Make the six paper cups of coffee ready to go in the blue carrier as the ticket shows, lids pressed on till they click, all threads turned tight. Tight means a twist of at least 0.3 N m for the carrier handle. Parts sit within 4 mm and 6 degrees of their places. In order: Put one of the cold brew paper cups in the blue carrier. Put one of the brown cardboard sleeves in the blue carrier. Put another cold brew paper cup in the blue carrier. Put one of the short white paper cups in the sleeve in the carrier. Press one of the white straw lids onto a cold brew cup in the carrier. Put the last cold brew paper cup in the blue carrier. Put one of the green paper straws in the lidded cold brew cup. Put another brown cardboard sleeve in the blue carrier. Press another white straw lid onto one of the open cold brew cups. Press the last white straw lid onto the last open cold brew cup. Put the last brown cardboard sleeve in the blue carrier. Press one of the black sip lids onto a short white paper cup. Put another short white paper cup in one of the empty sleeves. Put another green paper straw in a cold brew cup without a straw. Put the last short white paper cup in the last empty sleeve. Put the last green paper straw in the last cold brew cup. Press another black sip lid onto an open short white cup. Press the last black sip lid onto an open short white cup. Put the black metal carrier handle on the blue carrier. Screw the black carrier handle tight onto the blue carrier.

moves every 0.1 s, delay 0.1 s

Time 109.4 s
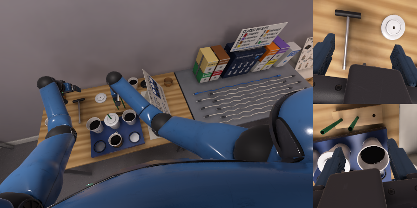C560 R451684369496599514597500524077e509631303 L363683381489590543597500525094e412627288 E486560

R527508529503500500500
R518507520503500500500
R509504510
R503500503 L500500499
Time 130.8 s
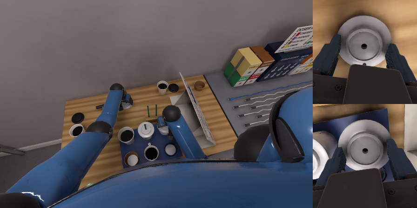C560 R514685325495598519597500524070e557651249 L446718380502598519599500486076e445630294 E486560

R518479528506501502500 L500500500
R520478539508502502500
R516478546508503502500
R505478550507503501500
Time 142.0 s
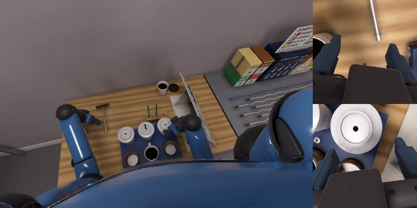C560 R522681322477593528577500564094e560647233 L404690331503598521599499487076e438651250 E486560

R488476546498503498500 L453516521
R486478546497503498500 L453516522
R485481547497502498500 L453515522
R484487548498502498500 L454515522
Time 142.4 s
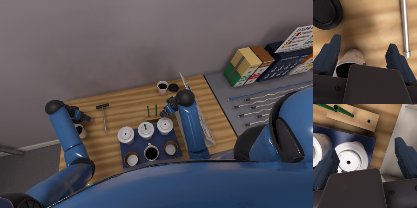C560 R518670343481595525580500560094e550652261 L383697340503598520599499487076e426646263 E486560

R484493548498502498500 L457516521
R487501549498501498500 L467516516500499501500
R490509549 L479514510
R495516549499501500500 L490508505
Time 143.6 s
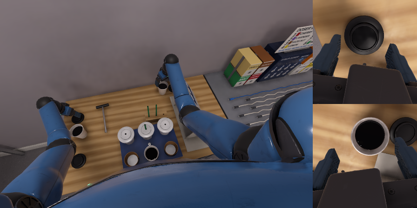C560 R513686404485597519582501558094e539634315 L363707350502598520599500487076e411634277 E486560

hold
hold
hold
R499508499501500499500 L500507501
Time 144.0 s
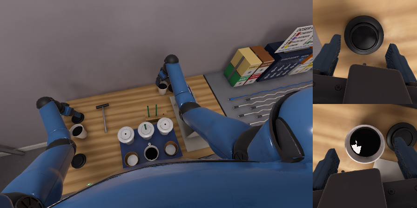C560 R513689407485597520582501558094e539632317 L363707350502598520599500487076e411634278 E486560

R498517498 L500515501
R498521498 L501520500
R500521499 L501521500
R500517500 L501516500
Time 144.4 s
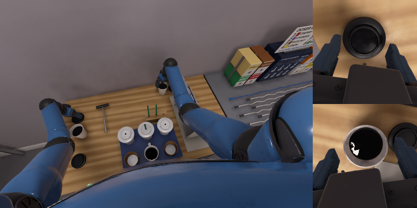C560 R513695406486597521582500558094e538633316 L363712350503598520599500487076e410632279 E486560

R500511500500500500475 L500509500500501501476
R500505500 L500505499
L500502499500500500500
hold
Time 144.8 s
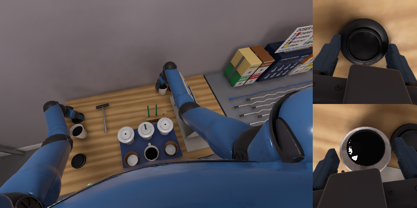C560 R513701406486597520582500558094e538632317 L363718350502598519599501486076e409630281 E486560

hold
L500500500
hold
hold
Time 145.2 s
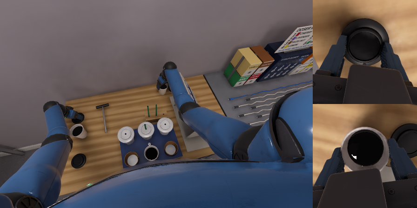C560 R513701406486597521582500558072e538632317 L363718350502598520599500487058e408630281 E486560

L500499500
R500494499 L502493499
R499488498500499500500 L507486499
R495485494501497500500 L521483497
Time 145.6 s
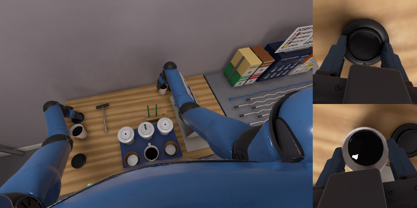C560 R513700406486597520582500558071e538632317 L363717350502598520599501487058e409631280 E486560

R490485486500495500500 L536482494
R484485477500493500500 L546483491
R478484471500491500500 L550484488
R474484467500489500500 L551485485
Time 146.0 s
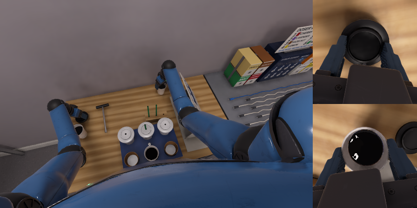C560 R508694400485597520577499564071e537636311 L377709348502598520599501487058e421641271 E486560

R473484466500488500500 L549486482
R475487467500489500500 L548486480
R478490471500490500500 L548487479
R483494478500492500500 L549488478
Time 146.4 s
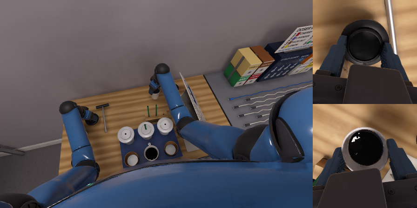C560 R497687386482597517565499576071e535641302 L399702341502598520599501487058e434649258 E486560

R488497486500495500500 L549488477
R494499493 L548488477
L545488477
L536491480
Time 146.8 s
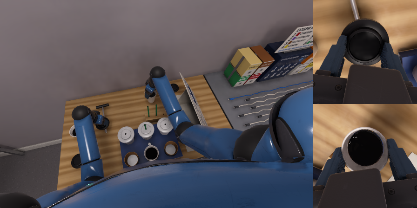C560 R491686379481597516559499581071e534643298 L419697331502598520599501487058e443652244 E486560

L526494485
L513497492
L504499498
R500499500
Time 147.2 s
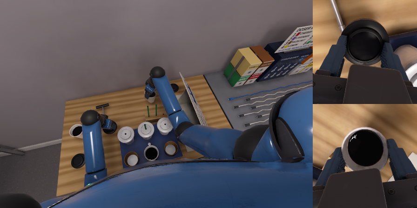C560 R491686379481597516559499581071e534643298 L431693324502598520599501487058e445652236 E486560

hold
L500499500
R500494499e500495501 L500494499e500495500
R500486499e500486501 L500487499e500487500
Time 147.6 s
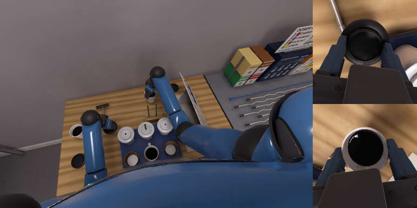C560 R492686379481597516559499581071e534643298 L431694324502598520599500487058e445652236 E486560

R500478500e500480501 L500480499e500480500
R500474500e500478501 L500475499e500479501
R500473500e500479502 L500473500e500479501
R500477499e500479501 L500477500e500480501
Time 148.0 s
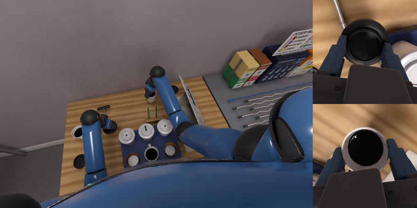C560 R491685379480597516559499581071e534643298 L431692324502598520599500487058e445652236 E486560

R500481499e500480500 L500482500e500480500
R500488500e501482499 L500489500e500482498
hold
hold
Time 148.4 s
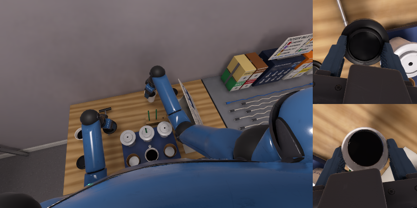C560 R491685379481597516559499581071e534643298 L431693324502598520599500487058e445652236 E486560

hold
hold
hold
B498499500
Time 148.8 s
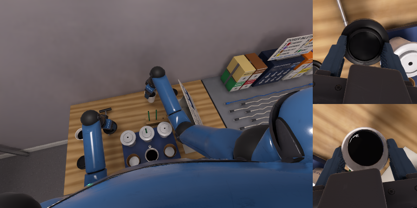C560 R491686379481597516559499581071e534643298 L431694324502598520599500487058e445652236 E486560

B492494500
R501499499 L501499499 B483487500
B474481500
B467476500
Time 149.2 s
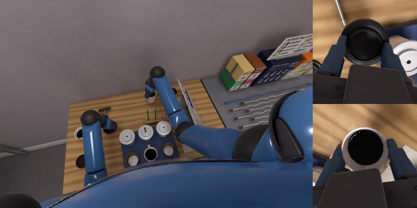C560 R492686379481597515559499581071e536643296 L432694323503598519599500487058e448652234 E486560

B463472499
B461470499
B461471500
B464473500
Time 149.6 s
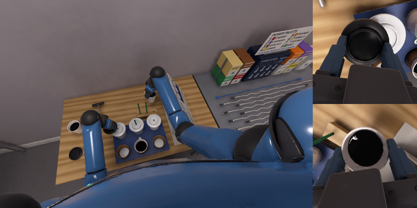C560 R491686379480597516559499581071e534643298 L431693324502598520599501487058e445652236 E486560

B470477500
B476482500
B485489500
R498500501 B494495500
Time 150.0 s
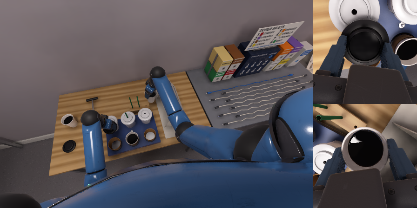C560 R491686380480597516559499581071e533643298 L431693324502598520599501487058e444652236 E486560

hold
hold
hold
hold
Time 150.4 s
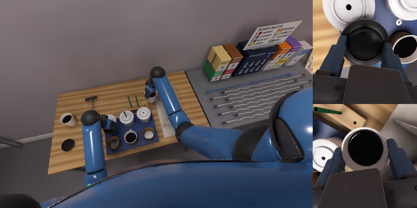C560 R492686379481597516559499581071e535643297 L431694324502598520599500487058e446652236 E486560

hold
R505495491 L506497496500503500500
R507492485500499500500 L510498495500508500500
R510489475500497500500 L515501493500512500500
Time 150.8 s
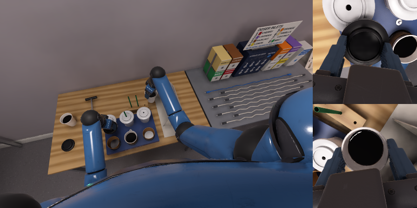C560 R492685378480597516559499581071e534644297 L432693324503598520599500485058e445652236 E486560

R512485467500496500500 L519503491501515500500
R512486458500495500500 L520504489501517499500
R512488452499494500500 L521505487501518499500
R513497451499494500500 L522506487501517499500
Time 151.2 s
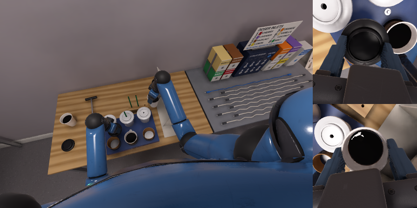C560 R497680364480597515555499584071e540648285 L440695320507598519593500464058e446652230 E486560

R512507453500495500500 L522508487501517500500
R509515455 L521508488501517499500
R503519457499499500500 L521509488501518499500
R493518460499501500500 L522508488500518499500
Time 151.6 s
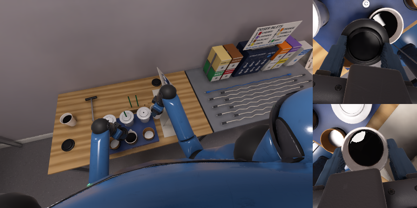C560 R502682343479597513549499587071e547652268 L449698315513598518580501440058e446652225 E486560

R483514464499502500500 L522507489500517500500
R476512468499503500500 L523506493499516501500
R473511473500504501500 L522505495499515501500
R479511482500503501500 L516507498499511501500
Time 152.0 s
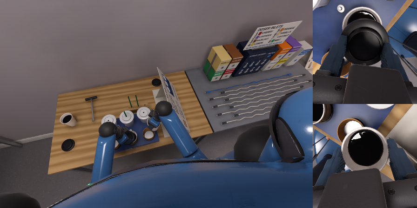C560 R495689327479597513551499586071e553652257 L459701310516598514562501421058e445652223 E486560

R487510490499502500500 L510509499499507500500
R493505496 L505506500
L501501500500501500500
hold
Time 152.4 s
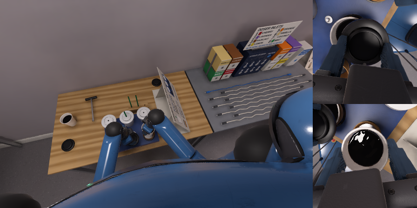C560 R489693322480597514554500584071e554652257 L464704309517598511552500414058e444652224 E486560

L500500499
hold
hold
hold
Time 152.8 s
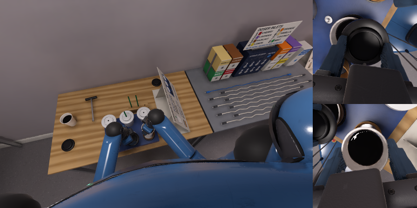C560 R489693322479597513554500584071e554652257 L464704309517598511551500414058e444652224 E486560

hold
hold
hold
hold
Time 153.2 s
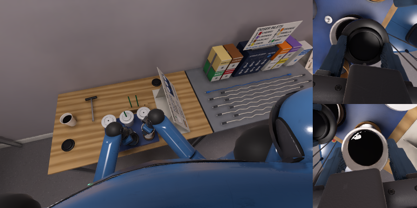C560 R489693322479597513554500584071e554652257 L464704309517598511552500414058e444652224 E486560

hold
hold
R499510501
R498521502
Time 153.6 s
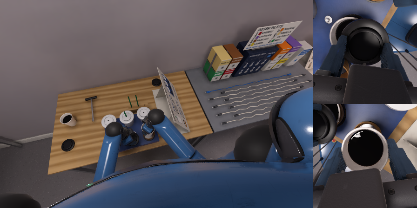C560 R489693322479597513554500584071e554652257 L464704309517598511552500414058e444652224 E486560

R499528501
R500531500
R500532499
R500529500
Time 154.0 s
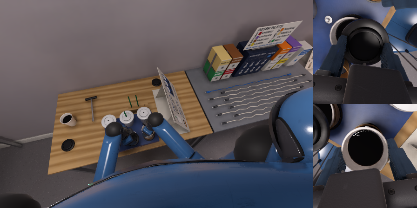C560 R488705322479597513554500584071e555652256 L464704309517598511552500414058e444652224 E486560

R500520500
R500512500501500500518 L499500501
R500506500 L494503508
L489507515
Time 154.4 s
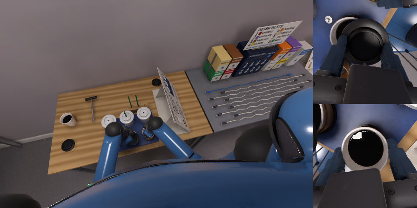C560 R488715322479597514554500584071e555652256 L464704309517598511552500414058e444652224 E486560

L490508514
R500500500 L495508508
L498508503
R501498499 L499508500
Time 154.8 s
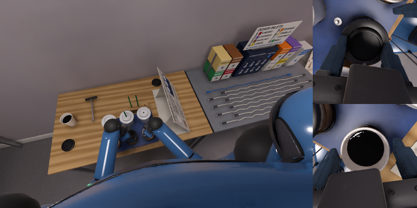C560 R488715322479597514554499584089e555652256 L461708314517598510551500414058e445652228 E486560

R501491499 L500508499
R501483501500501501460 L500508500
R502481512500503502460 L500508500
R505482524501505502460 L500511500
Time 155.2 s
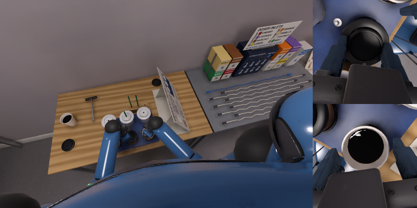C560 R488712323479597514555500584089e555652256 L460711315517598511552500414058e445652229 E486560

R506481538502507503460 L500511500
R507481549502509503460
R505481554502510503500 L500506500
R500480553502510502500 L500502500
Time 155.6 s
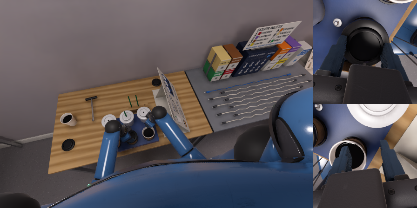C560 R491703338476595519563500578049e550652262 L460711316517598511552501414058e445652230 E486560

R493479550501509500500 L500501500
R486478546499507498500
R475477537496505496500
R465478529494502494500
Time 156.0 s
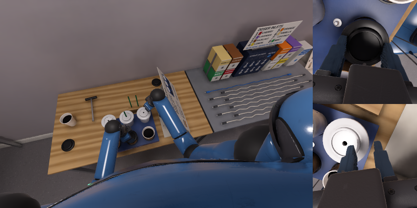C560 R488694359478595523573500569030e540650278 L460711315517598511552500414058e445652229 E486560

R459481520493499492500
R458484513492498492500
R466489508493498494500
R475494506495499496500
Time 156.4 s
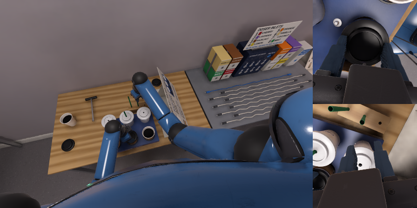C560 R472686369489599512573500568030e524640298 L460711315517598511552500414058e445652229 E486560

R475495508496499496500
R472495510497499497500
R475499510497500498500
R481504507498500498500
